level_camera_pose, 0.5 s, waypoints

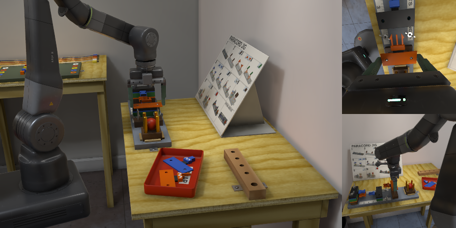R -93 472 1348, 0 100 0, 99 0 14, 99. Base. Camera 1395, -1 36 93, 100 2 0
R477618587500600500599500514099 B500500500

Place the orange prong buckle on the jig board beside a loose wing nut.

R477626587500600500599500514093
